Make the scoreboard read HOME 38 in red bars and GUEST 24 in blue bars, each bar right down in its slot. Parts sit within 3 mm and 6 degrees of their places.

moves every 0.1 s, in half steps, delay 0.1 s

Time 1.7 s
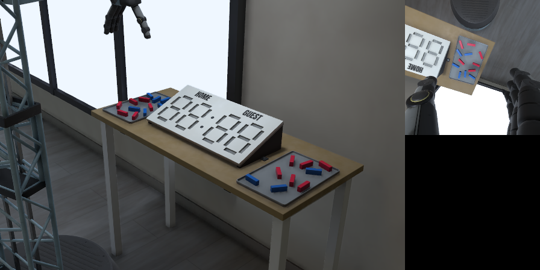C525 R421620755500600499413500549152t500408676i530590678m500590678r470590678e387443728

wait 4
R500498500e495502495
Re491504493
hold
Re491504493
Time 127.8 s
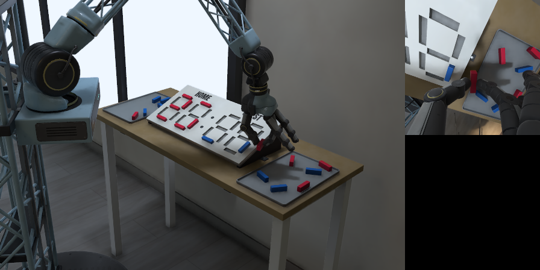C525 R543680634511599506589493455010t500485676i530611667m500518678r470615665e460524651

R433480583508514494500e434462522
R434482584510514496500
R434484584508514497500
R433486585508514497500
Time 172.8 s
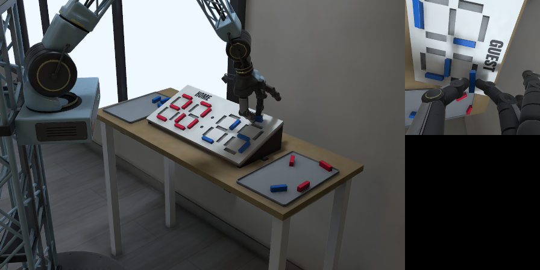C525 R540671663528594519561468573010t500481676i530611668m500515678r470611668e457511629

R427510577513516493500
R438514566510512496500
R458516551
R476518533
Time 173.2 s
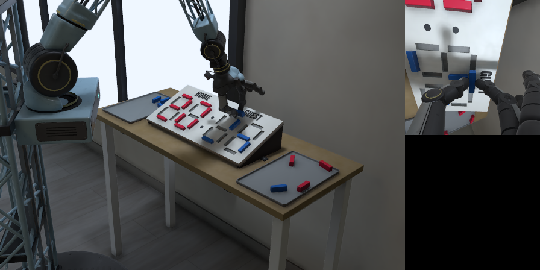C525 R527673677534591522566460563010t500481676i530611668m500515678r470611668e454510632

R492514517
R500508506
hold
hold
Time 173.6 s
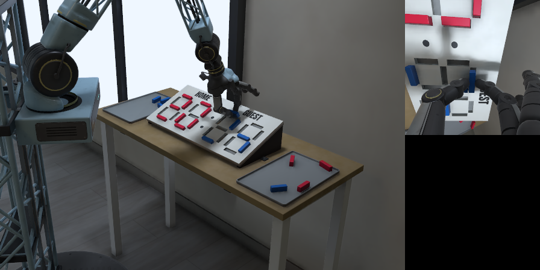C525 R525676681534591522567460563010t500481676i530611668m500515678r470611668e455511634

hold
hold
R501504501499502499500
R503508503497502497500
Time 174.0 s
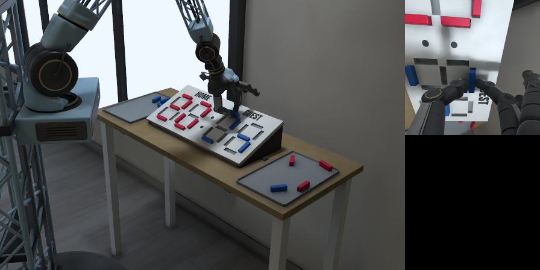C525 R525676681534592522566460563010t500481676i530611668m500515678r470611668e455511634

R503510506
R501510504
R500506503
R500504503501498501500
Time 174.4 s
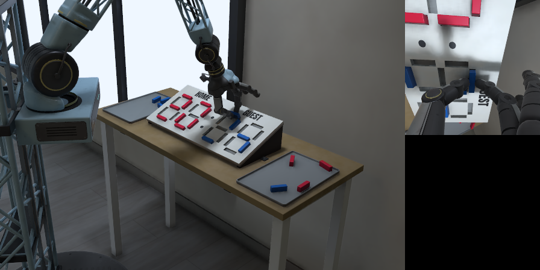C525 R526678682535591521567460563010t500481676i530611668m500515678r470611668e455513637

R501504501506496506500
R504506496510494510500
R504504496511496508500
R504502499
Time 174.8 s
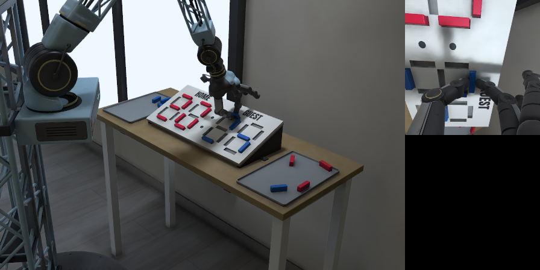C525 R526679682530592526567460563010t500482676i530611668m500515678r470611668e461514628

hold
hold
hold
Rt500502499m500497499
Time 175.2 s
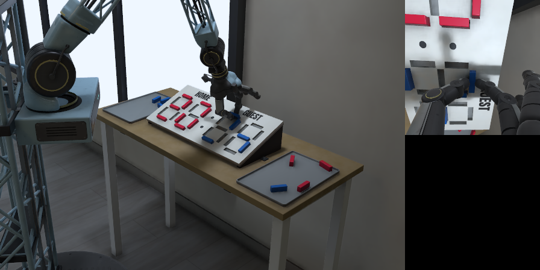C525 R526679682529592527567460563010t500482676i530611668m500515678r470611668e462514626

R500500500500500500500t500499500m500499500
Rm500501500
Rt500499500
Rt500499500m500501500
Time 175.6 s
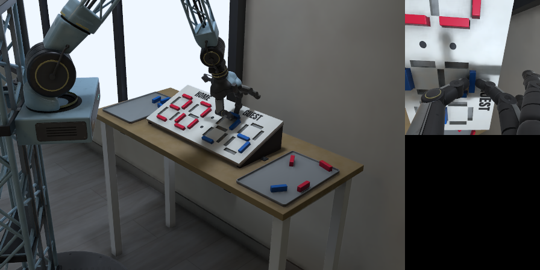C525 R526679682529592527567460563012t500481676i530611668m500516679r470611668e462514627

Rt500498500m500501500
R499498499t500494500i500501499m500505499r500501499
R500494497t500489500i500507495m500509499r500507495
R500486494t500489500i500510492m500510499r500510492
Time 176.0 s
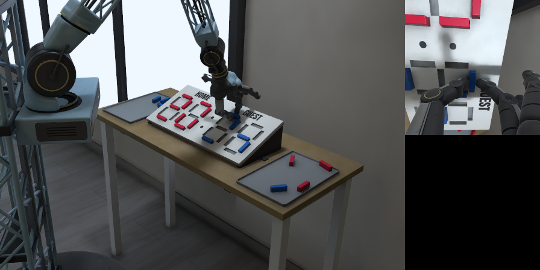C525 R526679682529592527567460563015t500479676i530611668m500518679r470611668e462514626

R501478487t500494500i500510492m500507500r500510493
R515472473t500498500i500508494r500508494
R536470457499500501500i500505496r500505496
R562474443497502506500
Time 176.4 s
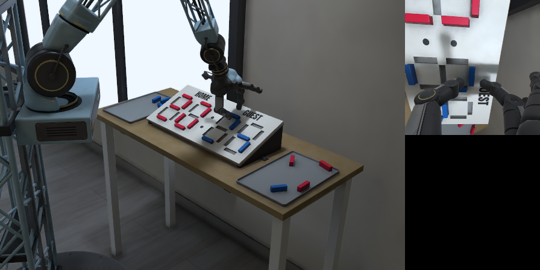C525 R528674678529592527567460563033t500470676i530623658m500527678r470623659e459511623

R580480436496506507500e504504507
R590490431494508509500r500501499e516516515
R593496431494508509500e526524517
R593502431494508509500e536532515
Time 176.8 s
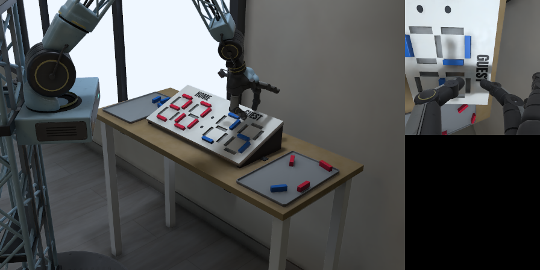C525 R544670665525594524571465561034t500470676i530624657m500527678r470624657e462514625

R593504434493508507500
R594508435493508507500
R594512435493508507500
R596514434493508507500
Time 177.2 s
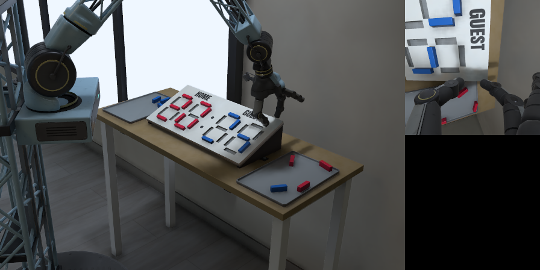C525 R563672651521596519576472559034t500470676i530624657m500527678r470625657e472522627

R594518435493508507500
R594524438493508507500
R591530438493508507500
R590536440494508506500
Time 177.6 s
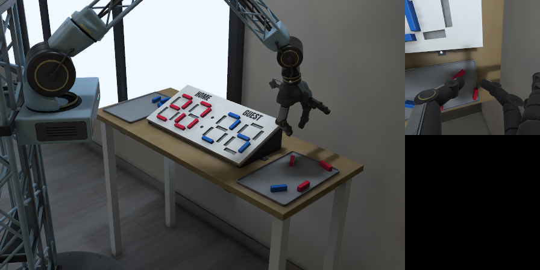C525 R582676638515598513581480556034t500470676i530624657m500527678r470625657e484536627

R584544445494508506500
R572552450494508503500
R555558464496506501500e544578498
R532550478
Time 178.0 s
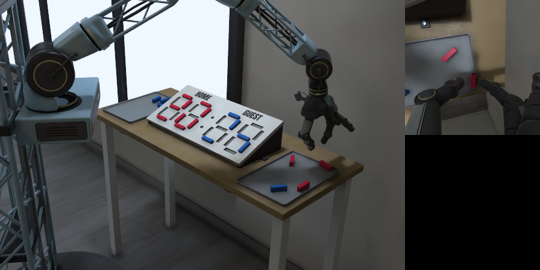C525 R598685627511599508584486552034t500470676i530624657m500527678r470625657e496554625

R517542489
R507524496
R500514500
R499506501
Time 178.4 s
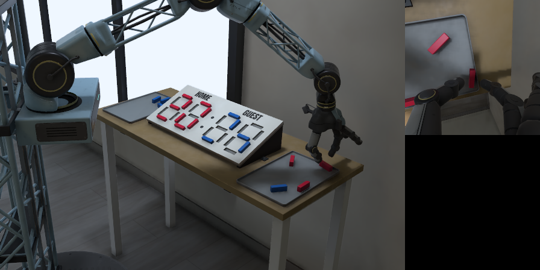C525 R602693625511599508585486551034t500470676i530624657m500527678r470625657e498559624

hold
hold
R500498500
hold
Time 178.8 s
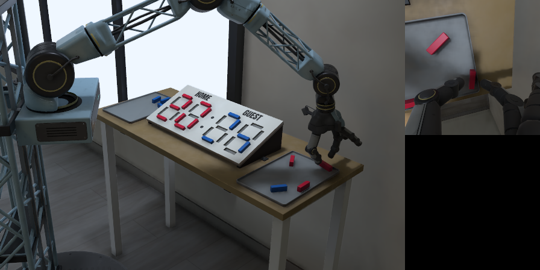C525 R602694625512599508585486551034t500470676i530624657m500527678r470625657e498559624

hold
R501512501499504501500t500504500m500497500
R503524500499506501500t500505500m500495500
R501530501500506500500t500505500
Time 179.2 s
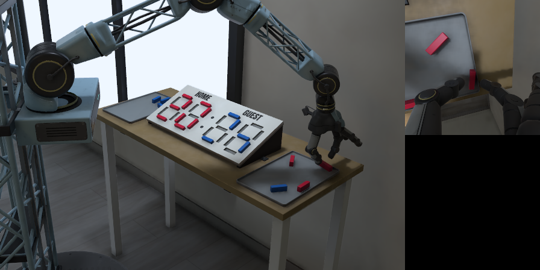C525 R602696625511599507586487549029t500473676i530624657m500525678r470625657e499561625

R500522500t500505500m500495500
R500512500t500505500m500495500
Rt500505500m500495500
Rt500505500m500495500
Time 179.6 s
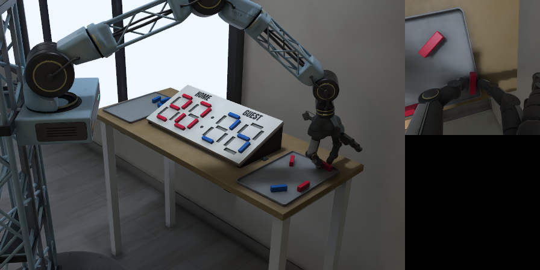C525 R602699625512599507586486548018t500478676i530624657m500519678r470625657e500563625

Rt500505500m500495500
Rt500505500m500500499
Rt500505500m500500499
Rt500505500
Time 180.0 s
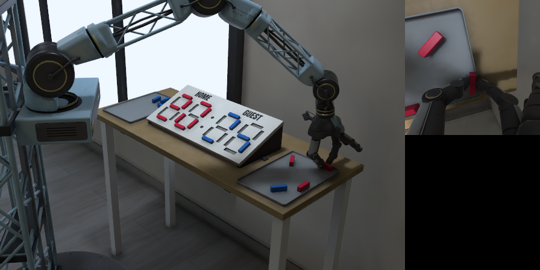C525 R602699625512599507586486548012t500483676i530624657m500519678r470625657e500563625

Rt500501499m500497499
Rt500501499i500496504m500493498r500495504
Ri500493506r500493506
R500498500t500502499i500493506r500493506
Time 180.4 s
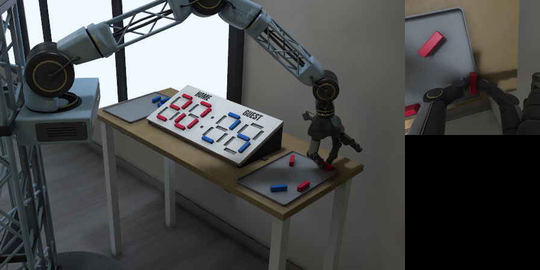C525 R602699625512599507586486548010t500483676i530622660m500517678r470621660e500563625

R499488501m500496499r500493505
R497476500i500496503r500493505
R492454503i500496503r500494504
R483438509500498500500r500496503
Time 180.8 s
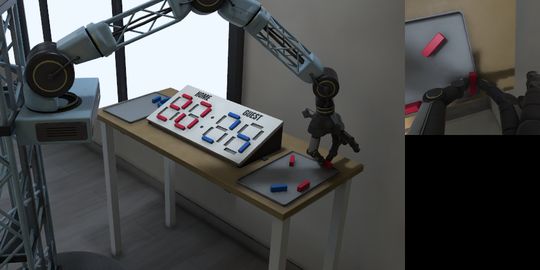C525 R601694625512599507586486548010t500483676i530615665m500517678r470613666e498559625

R465424522501490499500i500497502
R444422532500480497500
R428432539500472497500e442408508
R417446545501466496500i500498501e442414505
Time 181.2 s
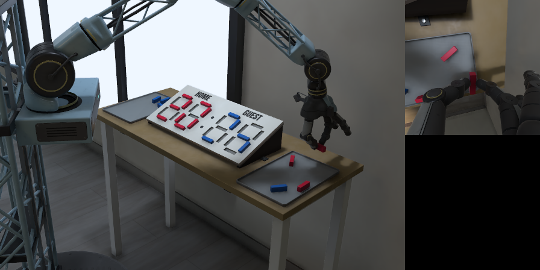C525 R593681630513599508581484556010t500483676i530613667m500517678r470611668e492547626

R413462549500462494500
R411470548500462494500
R409478550500462494500
R409486550500462494500
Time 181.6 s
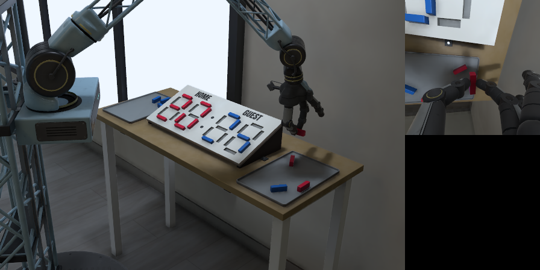C525 R573673641515598513560480577010t500483676i530611668m500517678r470611668e477527625

R407490552501462493500
R409492550500462492500
R407496549500462492500
R407500552500462492500
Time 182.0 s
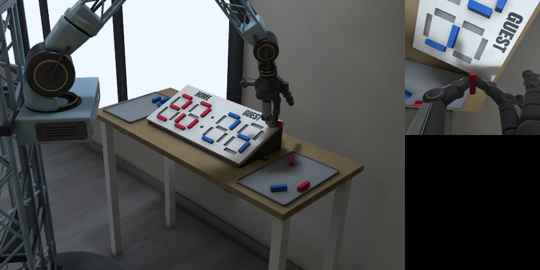C525 R554671652518597517536477591010t500483676i530611668m500517678r470611668e468517622

R407502552500462492500
R407504552500464492500
R407506552498464490500
R407506552498464490500
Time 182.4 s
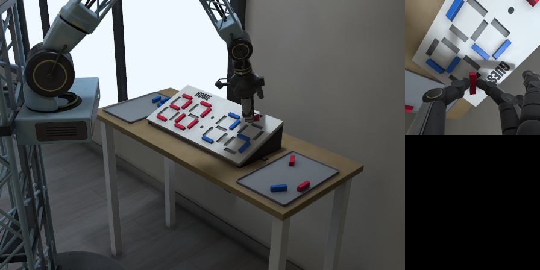C525 R538672661519596521513476596010t500483676i530611668m500517678r470611668e462512619

R407508552500462489500
R407510552500462489500
R407512552498464487500
R409512553498464487500
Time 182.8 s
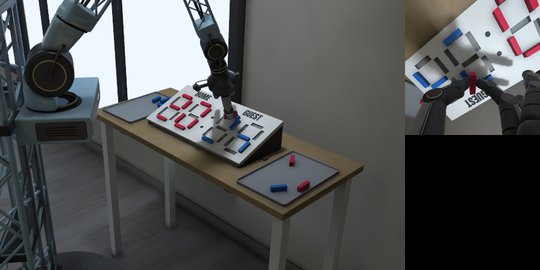C525 R516674673522594526481478596010t500483676i530611668m500517678r470611668e457508619

R409514553498464487500
R409516550498464487500
R407516555498464487500
R409516553497464486500e481502543
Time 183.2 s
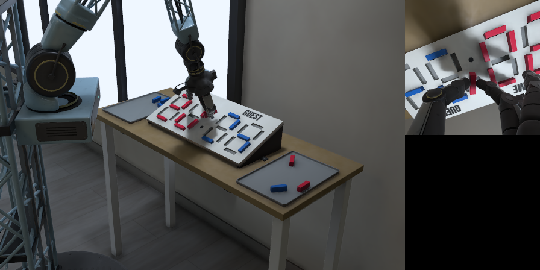C525 R500676682523593530459481589010t500483676i530611668m500517678r470611668e454507622

R409520553497464486500
R409522553497466486500
R407522555498470487500
R409524556498476490500
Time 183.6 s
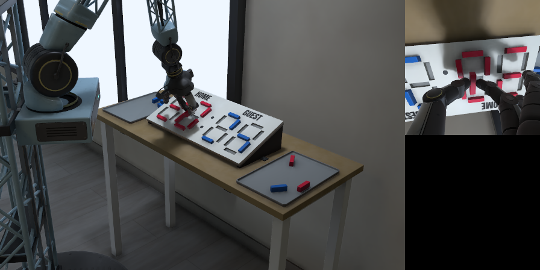C525 R479681695525591534435490575010t500483676i530611668m500517678r470611668e448508637

R424524549499486493500
R444522537500492497500
R468518524
R487514513500500500500
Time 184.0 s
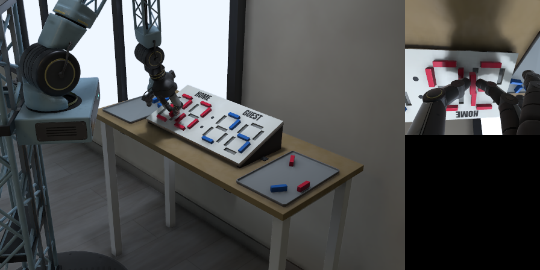C525 R467685702525590536429492570010t500483676i530611668m500517678r470611668e444510647

hold
R499502501
R500500500
R500500500
